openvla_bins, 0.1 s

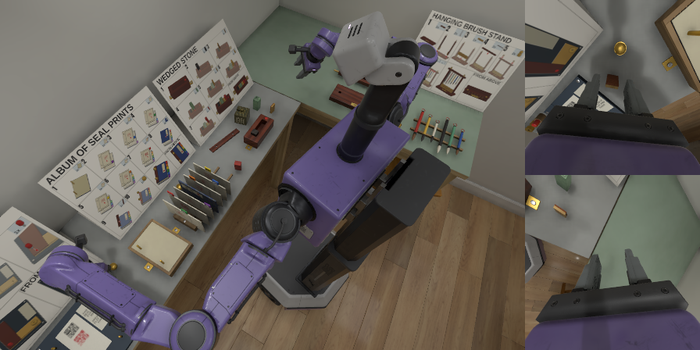R 148 -424 1139, -30 8 95, -15 -99 4, 44. L -463 309 819, -8 49 87, 99 -6 13, 44. Base. Camera 949, 5 -49 -87

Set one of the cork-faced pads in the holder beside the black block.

128 128 128 128 128 128 119 128 130 133 128 128 128 119 128 128 128
